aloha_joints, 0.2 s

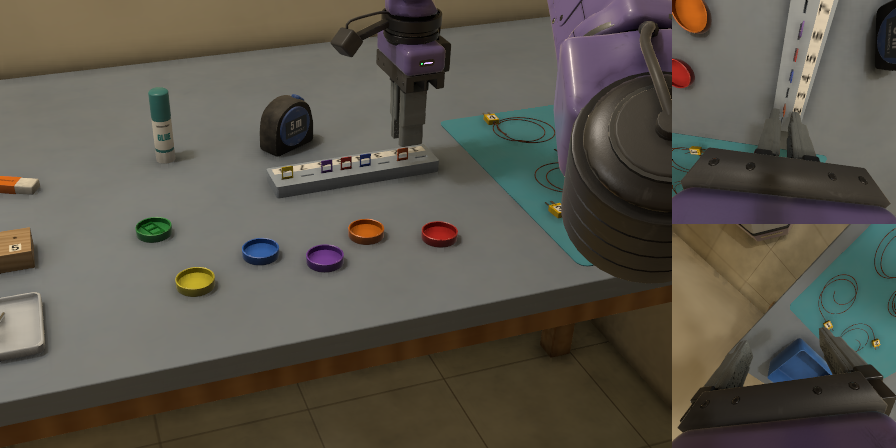R joints 112 -2 61 54 96 97 -162, 587 16 140, 0 0 -100, 0 100 0, 94. L joints 122 12 -29 67 40 -68 -73, 566 494 55, 0 0 -100, 82 58 0, 15. Torso joints 632. Camera -418 293 537, 82 24 -52, 28 -96 0
[2.137, 0.214, -0.500, 1.166, 0.692, -1.192, -1.278, 0.16, 1.957, -0.027, 1.066, 0.950, 1.670, 1.701, -2.833, 1.00, 0.632]

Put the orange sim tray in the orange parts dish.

[2.108, 0.221, -0.489, 1.163, 0.689, -1.160, -1.292, 0.16, 1.957, -0.026, 1.066, 0.951, 1.670, 1.700, -2.833, 1.00, 0.632]
